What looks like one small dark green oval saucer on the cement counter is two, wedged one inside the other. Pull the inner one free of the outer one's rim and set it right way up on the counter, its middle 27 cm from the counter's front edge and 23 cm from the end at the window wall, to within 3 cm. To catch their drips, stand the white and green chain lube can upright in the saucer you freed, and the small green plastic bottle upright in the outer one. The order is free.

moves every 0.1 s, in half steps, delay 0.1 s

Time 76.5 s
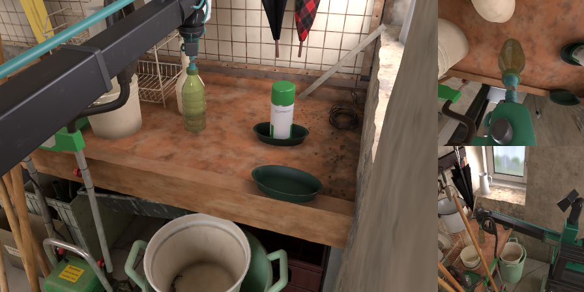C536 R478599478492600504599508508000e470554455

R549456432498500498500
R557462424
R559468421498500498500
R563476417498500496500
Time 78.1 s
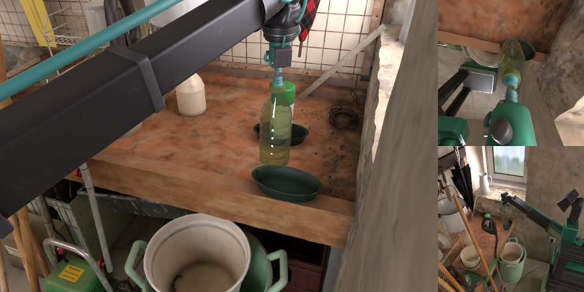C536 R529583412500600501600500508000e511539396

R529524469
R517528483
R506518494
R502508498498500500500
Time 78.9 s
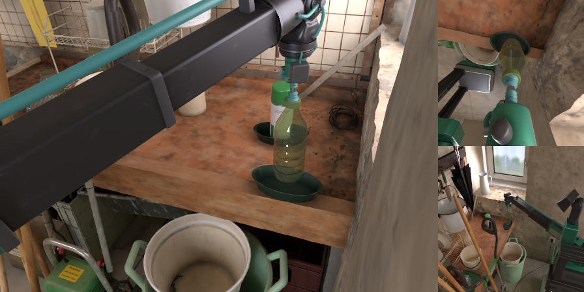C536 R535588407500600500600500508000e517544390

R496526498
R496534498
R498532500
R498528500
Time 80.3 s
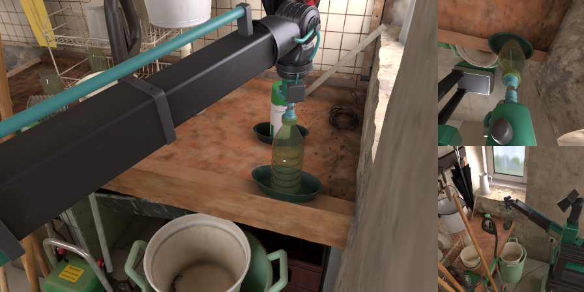C536 R534599406500600500600500508000e516553389

hold
hold
hold
R500490500
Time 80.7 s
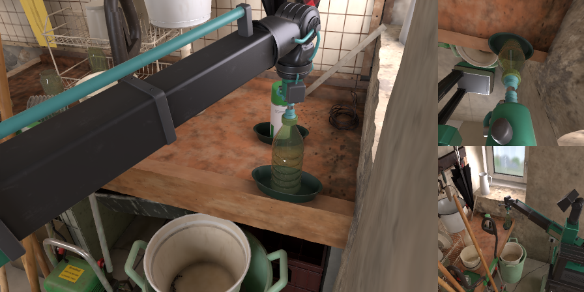C536 R534599406500600500600500508040e516553389

R500474498
R490456488506500494500
R473444473513500485500
R458440460519500479500
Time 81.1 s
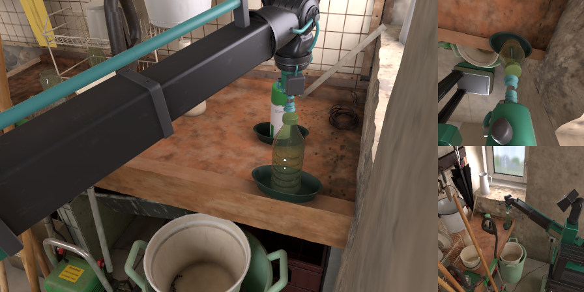C536 R533592405503600503600497508040e515549388

R452448454523500477500
R450456450525500475500
R450458450523500477500
R454462456519500481500
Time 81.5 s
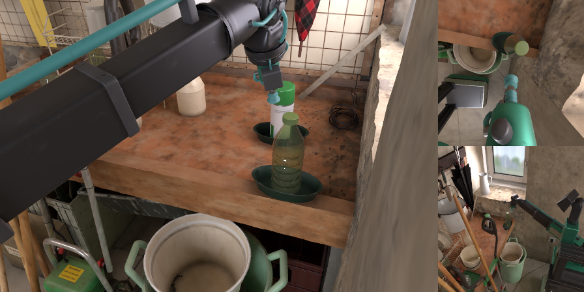C536 R521581394522595521597477505040e493540367

R467472467511500488500
R479484481506500492500
R492492492
hold
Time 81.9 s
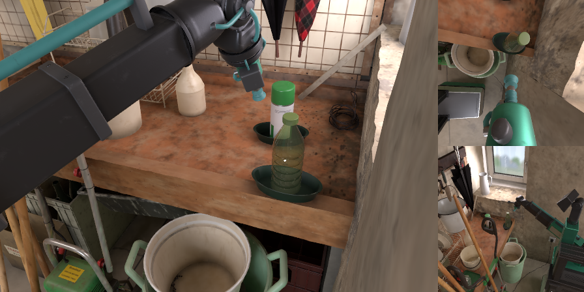C536 R516576389528592527595470504040e485538359

hold
hold
hold
hold
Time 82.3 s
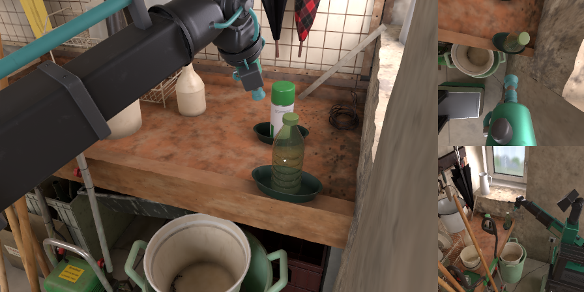C536 R516576389528592526595470504040e485537360

hold
hold
hold
hold
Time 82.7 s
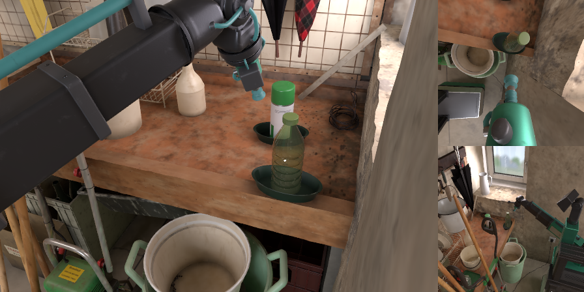C536 R516576389528592526595470504040e485537360

done
